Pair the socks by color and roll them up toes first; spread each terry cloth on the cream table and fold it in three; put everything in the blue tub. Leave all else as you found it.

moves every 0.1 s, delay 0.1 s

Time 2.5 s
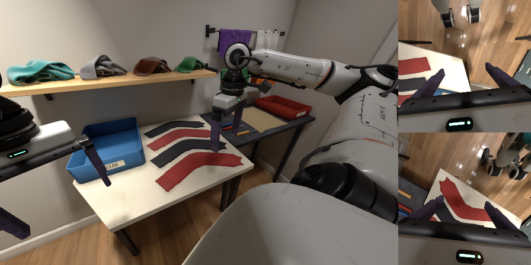C533 R524573347500600500435500424128e594521325 L431572290500600500435500424128e404516220 E450533

hold
E510497
E535490
E569481
E598474
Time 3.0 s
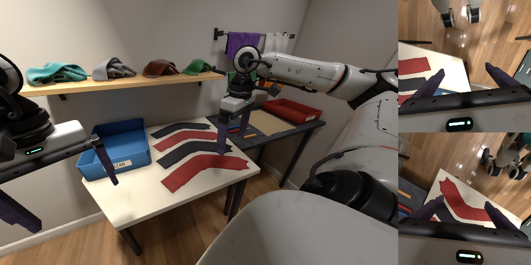C532 R534573344500600500429500429128e602521317 L436573295500600500429500430128e403516228 E455532

E612470
E607471
E584477
E550486
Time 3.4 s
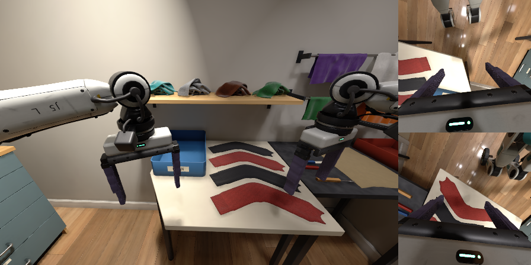C525 R582576317500600500405500468128e631524262 L472576316500600500405500468128e414519270 E481525

hold
hold
hold
hold
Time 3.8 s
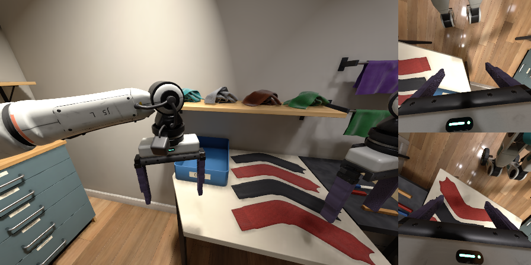C523 R592577306500600500402500480128e634525245 L483577318500600500402500480128e419520280 E488523

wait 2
E504500
E522500
E552500
E586500
E614500
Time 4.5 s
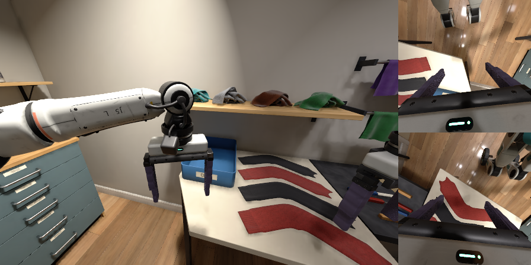C523 R598577298500600500401500488128e635525234 L491577319500600500401500489128e424520287 E493523

E631500
E633500
E620500
E594500
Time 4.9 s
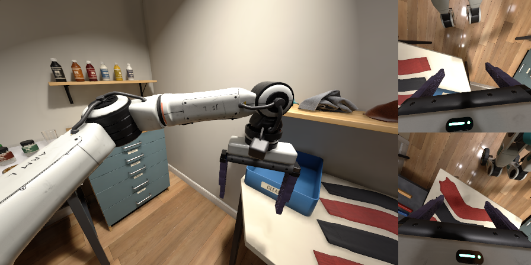C523 R621577238500600500408500540128e620525164 L539577311500600500408500540128e465520317 E524523

E558500
hold
hold
hold
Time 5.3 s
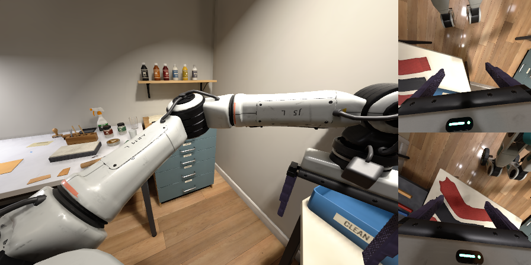C523 R618577199500600500426500567128e594525129 L564577294500600500426500567128e495520323 E542523

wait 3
E499501
E488502
E465506
E434510
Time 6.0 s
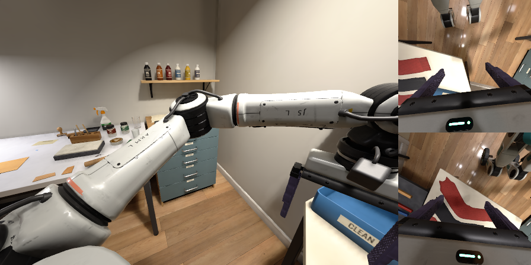C523 R618577199500600500426500567128e594525129 L564577294500600500426500567128e495520323 E542523

E404515
E377519
E358521
E347523
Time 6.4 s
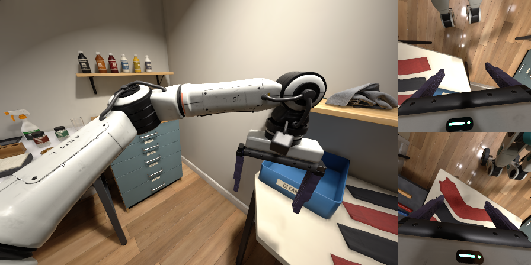C526 R620575243500600500407500537128e622523169 L536575313500600500407500537128e461519316 E521526

E345523
E353522
E370520
E395516
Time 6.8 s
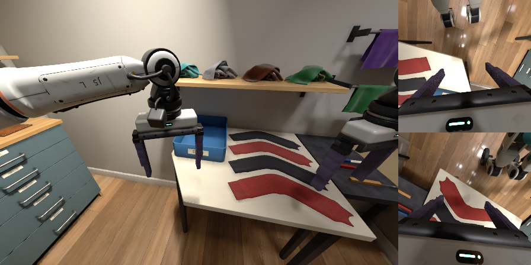C532 R584573315500600500404500471128e632521259 L475573317500600500404500471128e415516273 E483532

E426511
hold
hold
hold
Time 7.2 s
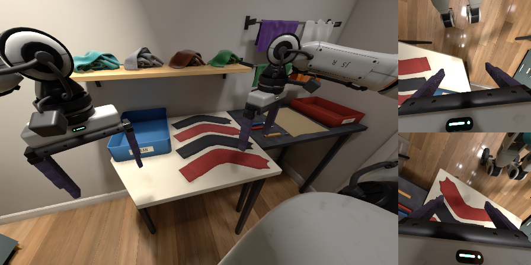C535 R546572341500600500422500437128e611520306 L444572302500600500422500437128e404515239 E461535

hold
hold
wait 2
B500500499
B500500495
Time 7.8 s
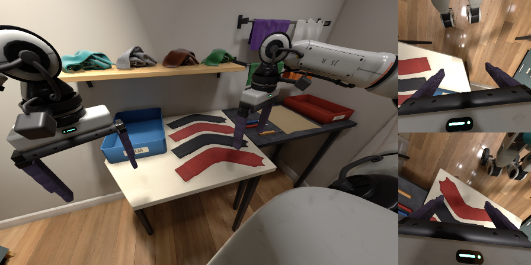C535 R543572342500600500423500436128e609520308 L442572301500600500423500436128e404515237 E460535

B500500487
B500500479
R501500500 B500500471
B500500463
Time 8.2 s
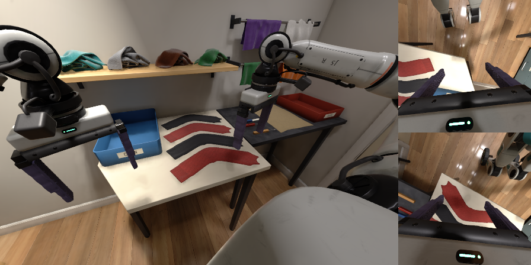C535 R543572342500600500423500436128e608520309 L442572301500600500423500436128e404515236 E460535

L501500501 B500500456
B500500449
R501500500 B500500443
B500500438
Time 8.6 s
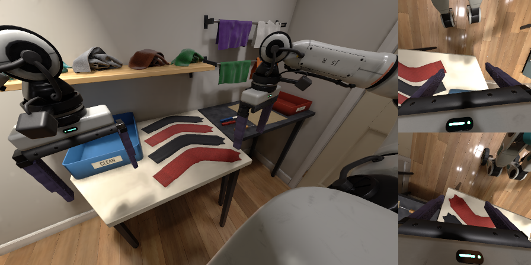C535 R544572342500600500423500436128e607520310 L442572301500600500423500436128e404515235 E460535

B500500433
B500500428
B500500425
R501500499 L501500500 B500500422
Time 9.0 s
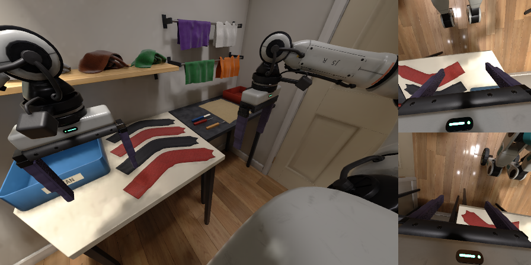C535 R544572342500600500423500436128e607520311 L442572301500600500423500436128e403515234 E460535

B500500420
B500500419
B500500419
B500500420
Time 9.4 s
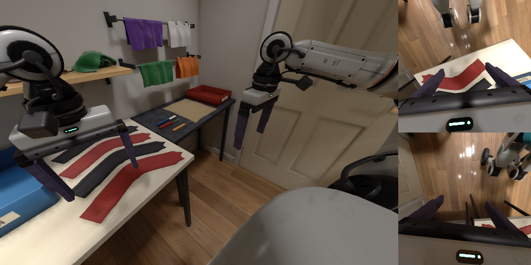C535 R544572341500600500423500436128e607520311 L442572301500600500423500436128e403515234 E460535

B500500421
B500500423
B500500426
B500500430
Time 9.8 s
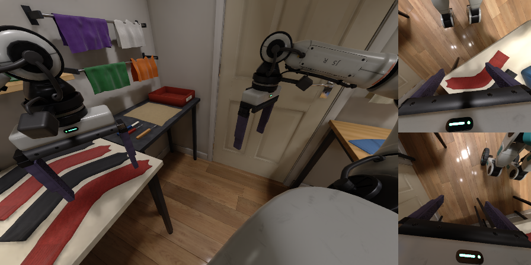C535 R544572341500600500423500436128e607520310 L442572301500600500423500436128e404515234 E460535

B500500434
R500500500 B500500439
B500500445
L499500500 B500500451
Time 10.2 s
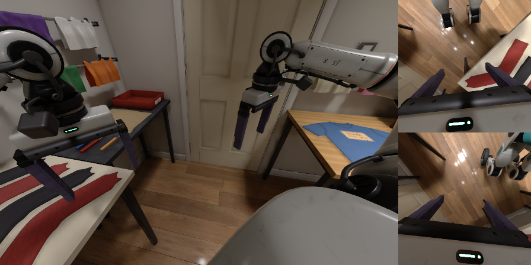C535 R544572341500600500423500436128e607520310 L442572301500600500423500436128e404515235 E460535

B500500458
R499500500 B500500465
B500500473
L499500499 B500500481
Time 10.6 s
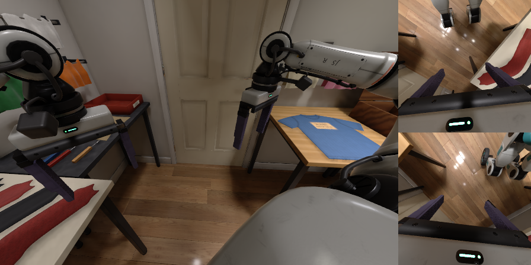C535 R544572341500600500423500436128e608520309 L442572301500600500423500436128e404515236 E460535

B500500489
R499500500 B502500496
B510500499
B522500500
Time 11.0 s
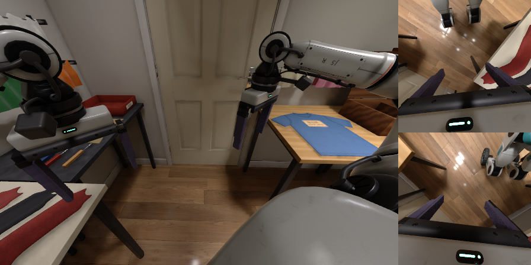C535 R543572342500600500423500436128e609520308 L442572301500600500423500436128e404515237 E460535

B536500500
B548500500
B555500500
R500501501 B559500500
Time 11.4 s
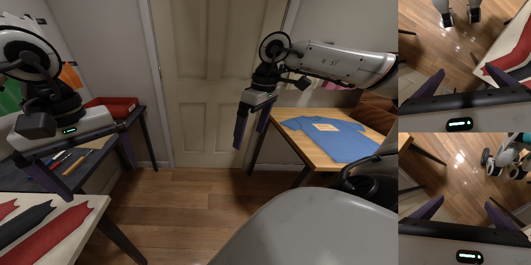C535 R543572342500600500423500436128e611520306 L442572301500600500423500436128e406515235 E460535

B559500499
B556500499
B549500500
B538500500
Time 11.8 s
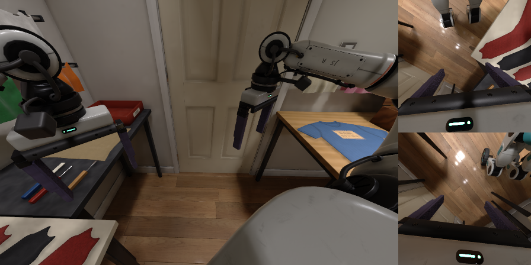C536 R544572342500600500423500436128e611520306 L442572301500600500423500436128e406515234 E460535

B526500500
B512500500
B502500503
B498500512
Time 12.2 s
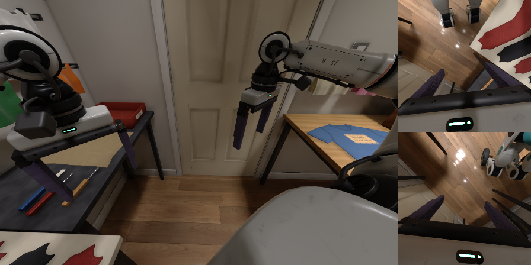C536 R544572341500600500423500436128e609520308 L442572301500600500423500436128e404515237 E460535

B499500523
R498500501 B500500534
L499500500 B501500543
L499500499 B501500552
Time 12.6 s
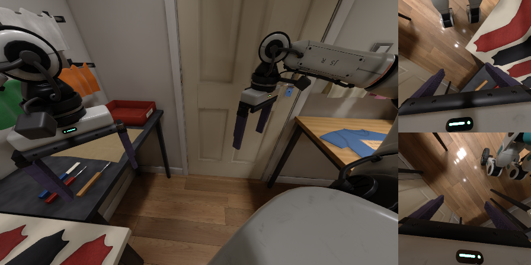C535 R543572342500600500423500436128e611520307 L442572301500600500423500436128e404515239 E460535

B501500559
R499500500 B500500566
B500500571
B500500575
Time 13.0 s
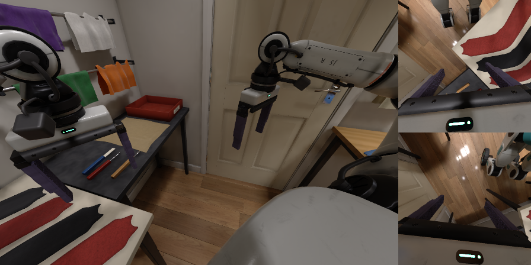C535 R543572342500600500423500436128e611520306 L442572301500600500423500436128e404515240 E460535

B500500577
R499500500 B500500577
L500500499 B500500576
B500500574
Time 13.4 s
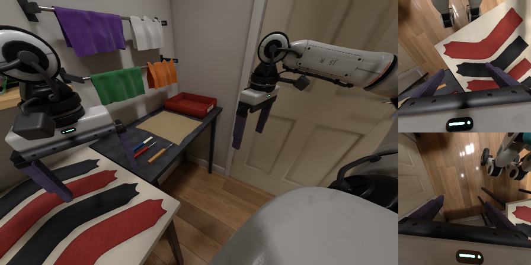C535 R543572342500600500423500436128e611520306 L442572301500600500423500436128e404515240 E460535

B500500570
B500500565
B500500558
R501500500 B500500550
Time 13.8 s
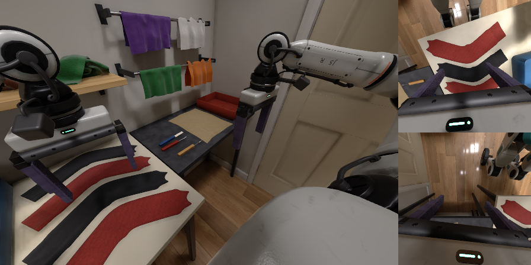C535 R543572342500600500423500436128e611519306 L442572300500600500423500436128e404515239 E460535

B500500542
B500500532
L500500501 B500500521
R501500500 L501500501 B500500510
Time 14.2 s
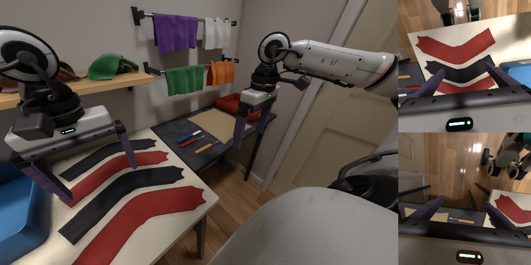C535 R543572342500600500423500436128e610520308 L442572300500600500423500436128e404515237 E460535

hold
hold
hold
hold
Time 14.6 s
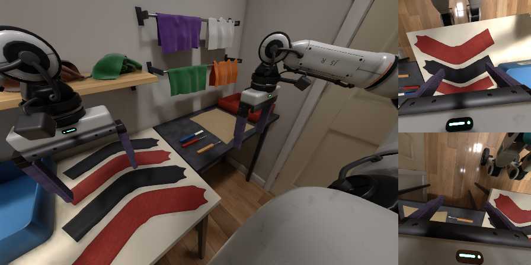C535 R543572342500600500423500436128e609520308 L442572301500600500423500436128e404515237 E460535

E503501
E520502
E550503
E583505
E608506
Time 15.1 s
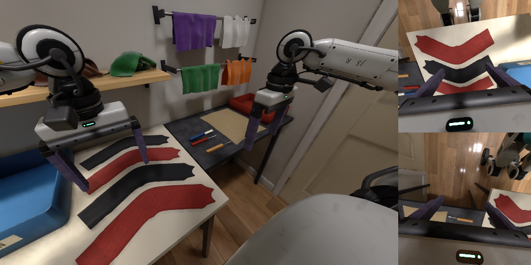C536 R557572335500600500416500446128e618520294 L451572307500600500416500446128e405515249 E467536

E615507
E604506
E576504
hold
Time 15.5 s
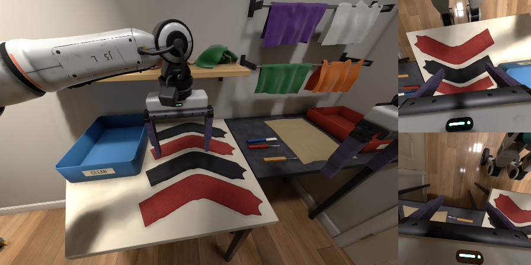C538 R599571298500600500401500490128e635519234 L493571321500600500401500490128e425514290 E494538

hold
hold
hold
hold
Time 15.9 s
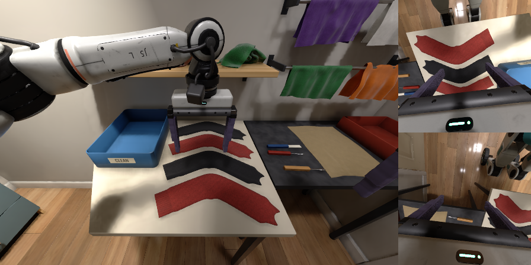C538 R606571288500600500400500500128e635519220 L502571321500600500400500500128e432514297 E500538

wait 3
R500501501500501501500
R499504502500502502500
R498506504501504503500e503511501
R497509507501506505500e504516503
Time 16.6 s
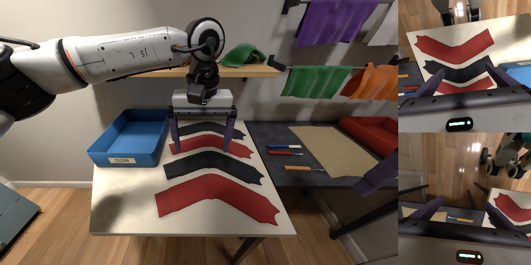C538 R606572288498600500400498502128e635520220 L502571321500600500400500500128e432514297 E500538

R495511509501507507500e504519504
R493514511501508507500e504522506
R489515514501509508500e504525509
R485516517500509509500e503526514
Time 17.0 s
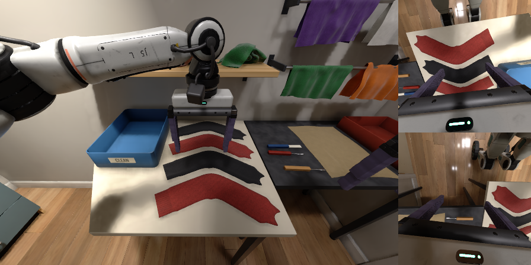C538 R603577292488599503402488514128e637528222 L502571321500600500400500500128e432514297 E500538

R481517520500508509500e501525520
R477518523499508508500e499525523 Le500501500
R472517524498508507500e498523528
R467513528499506506500e494521535
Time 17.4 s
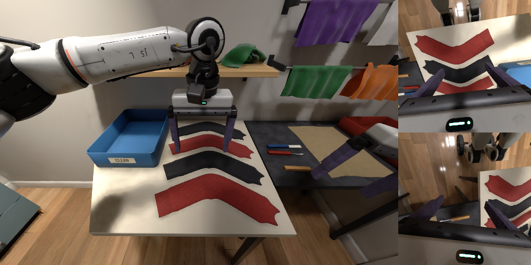C538 R594585302475597504407475526128e637539230 L502571321500600500400500500128e431514297 E500538

R464512528498505505500e492517536
R463510527498505502500e489509539
R462507527499504500500e486502541
R462504526499503498500e484495541
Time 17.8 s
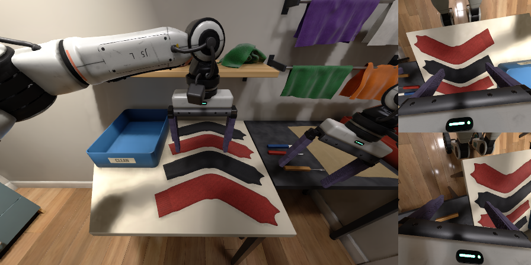C538 R578590314471596503411471535128e634547247 L502571321500600500400500500128e432514297 E500538

R465502525500502496500e483490538
R468500523501502493500e480486538
R472498522502503492500e480481534
R477496521503504491500e480477529 Le499501500
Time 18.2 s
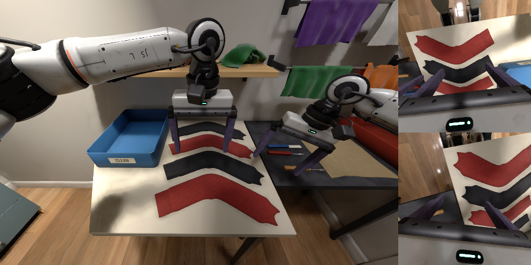C538 R563590325479598503410479538128e626543265 L502571321500600500400500500128e432514297 E500538

R483494520504504490500e480474524
R487493518505504489500e480475521
R492492517505504490500e481476517
R495492515505503491500e484477512
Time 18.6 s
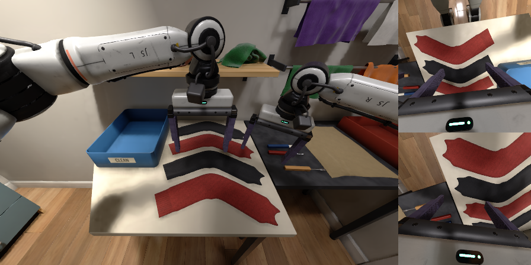C538 R556588333495599510410491543128e616532277 L502571321500600500400500500128e432515297 E500538

R498493513505503492500e485479509
R499493511505503493500e488482506
R500493509504502495500e491487504
R500495506503502497500e494490502
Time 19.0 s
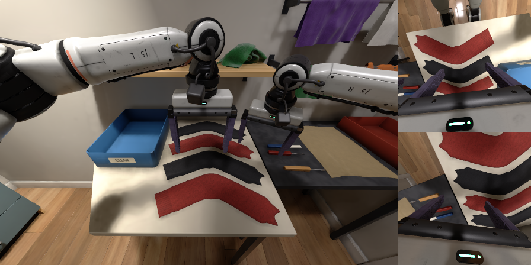C538 R555584339507598517412499547128e610523281 L502571321500600500400500500128e432515297 E500538

R500498503501501498500e497495501
hold
hold
R499502503500500500460 L494503507501498500460
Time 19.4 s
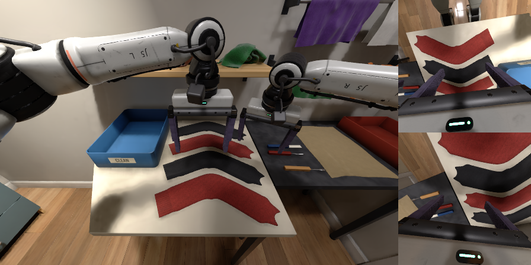C538 R555583340510598518412500548128e608520282 L502571321500600500400500500128e432515297 E500538

R497504506501500500460 L486507515503495501460
R495507509501501500460 L478512523505491501460
R495510512501501499460 L474516528506489501500
R494512514501501499460 L474518531506489501460
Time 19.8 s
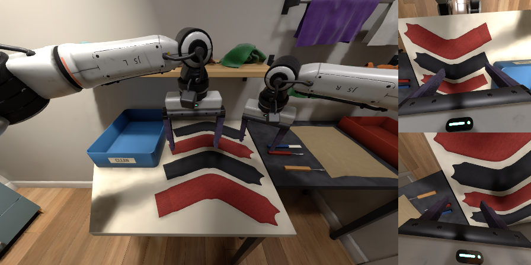C538 R554586343510598519413500549089e606521283 L495575329499600505400499490114e428516297 E500538

R494512513501501500462 L476519531507489502460
R495513512501501500500 L478520530507489502462
R495514513 L480522530507488501500
R494515513501501500500 L483523530507488501500e497507501
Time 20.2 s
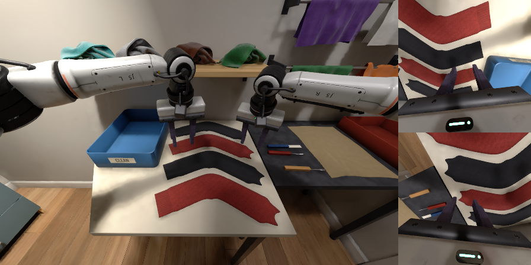C538 R551591349511597520413500550050e602523287 L484583343495599515404499473050e422520297 E500538

R494516513501501499500 L485524529507489502500
R495517512 L488524528505492502500
R495518512501500500500 L490527527503496500500
R495519512 L492529526
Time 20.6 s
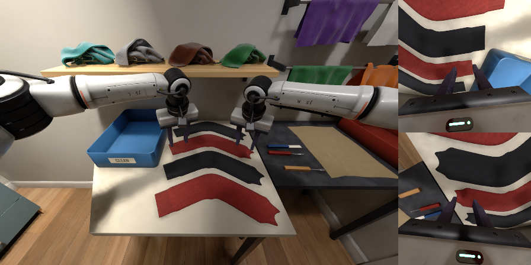C538 R549599355513597520414501551050e597527291 L478595355490597521409499459050e423524298 E500538

R495520511 L494530525
R496517509 L496525520
R498513507 L498518514
R499506503 L500509507
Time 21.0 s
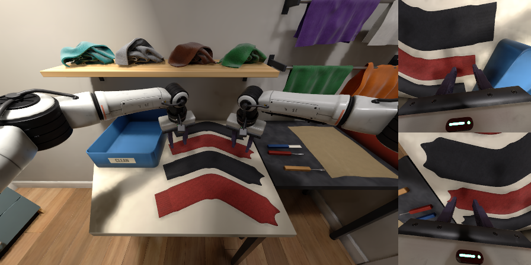C538 R547607359512597521414500551050e593531293 L476606365490597522409500459050e427532300 E500538

hold
R500500500
hold
L499500501
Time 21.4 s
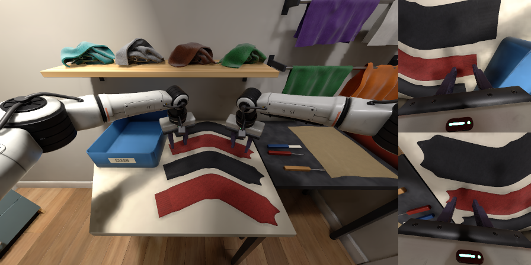C538 R546608360512597521414500551050e592532294 L476608366491597522409500459050e428533300 E500538

R500502500 L499502501
R501504501 L499504501
R501505501 L500505501
R500505501 L500506501500499501500
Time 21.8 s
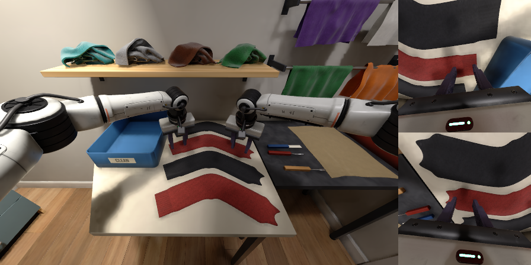C538 R547609360512597521414500551050e592532294 L475609367491597522409500459050e428534300 E500538

R500506501 L500506500
R501506501 L500506500500500500500
R501506500 L499506501
R500506500 L499506501
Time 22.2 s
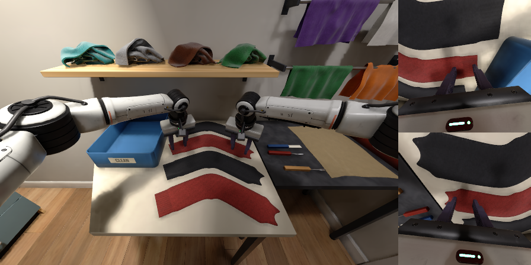C538 R547611360512597521414500551050e592534294 L476611367490597522409500459050e429535301 E500538

R500507500 L499507501
hold
hold
L499507500
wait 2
R500507500499500500497 L499506500500500500497
R500506500
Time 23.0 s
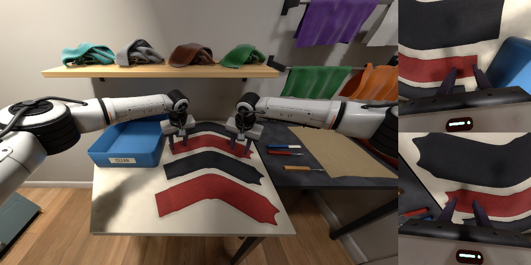C538 R547611361512597522414500551050e592534295 L476611367490597523409500459050e429535301 E500538

L499505500
R500505500500500500496 L499505500499500500496
R500505500500501500508 L500505500499500500497
R500505500499500500497
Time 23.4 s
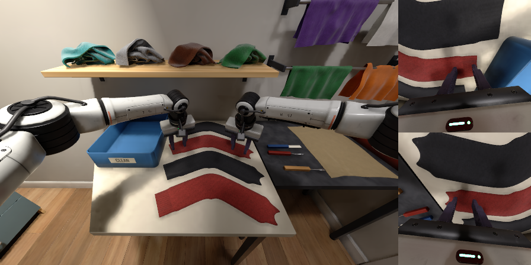C538 R547611361512597522414500551046e592534295 L475611367490597523409500459046e428535301 E500538

R500505500499500500500 L500504500500500500497
hold
L499505500499500500497
R500505499500500500497
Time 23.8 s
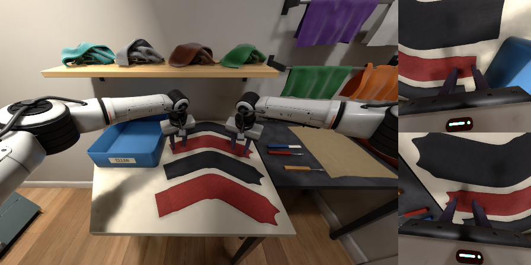C538 R547611361512597521414500551043e591534295 L476611367490597523409500459042e428535301 E500538

L500504500500500500497
R501505499499500500497
L499505500499500500497
R500505500499500500497
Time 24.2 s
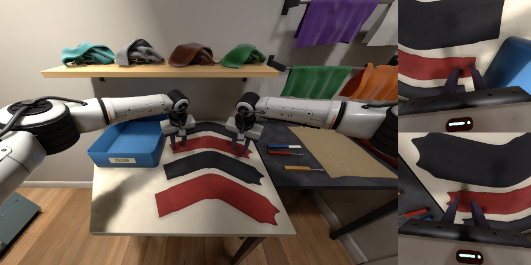C538 R547611361512597521414500551038e592534295 L476611367490597523409500459036e429535301 E500538

L499505500500500500497
R500505499500500500497
L499505500499499500497
R501505500499500500497
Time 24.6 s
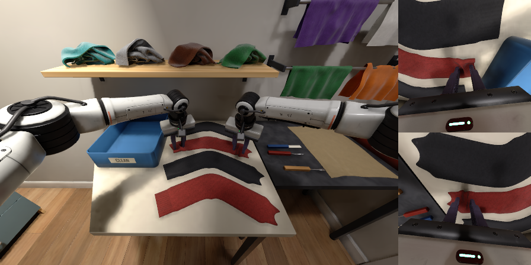C538 R547611361512597522414499551032e592534295 L476611367490597523409500459031e428535301 E500538

L500504499500500501497
R501506500499500500497 L500505500
R501505500 L500505500499500500497
R501505499500500499497
